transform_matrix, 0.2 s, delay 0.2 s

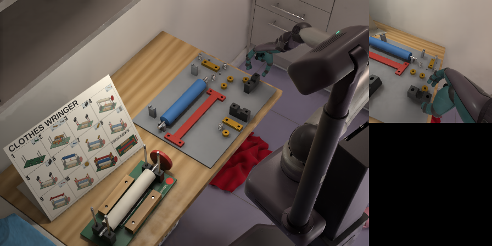R 526 -268 87, -8 33 -94, 97 24 0, 49, tips 15 15 124, 24 79 126, 6 79 126, -10 40 66, -22 39 59. Base. Camera -411 837 1534, 49 -39 -78, -62 -78 0
matrix: -0.222 0.971 -0.083 0.526 0.912 0.237 0.334 -0.268 0.345 -0.001 -0.939 0.087; gripper: 0.049; thumb: 0.015 0.015 0.124; index: 0.024 0.079 0.126; middle: 0.006 0.079 0.126; ring: -0.010 0.040 0.066; little: -0.022 0.039 0.059
base: 0.000 0.000 0.000

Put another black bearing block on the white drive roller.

matrix: -0.218 0.973 -0.081 0.526 0.913 0.232 0.334 -0.268 0.344 -0.001 -0.939 0.084; index: 0.024 0.080 0.125; middle: 0.006 0.080 0.126; ring: -0.010 0.040 0.065; little: -0.021 0.040 0.058
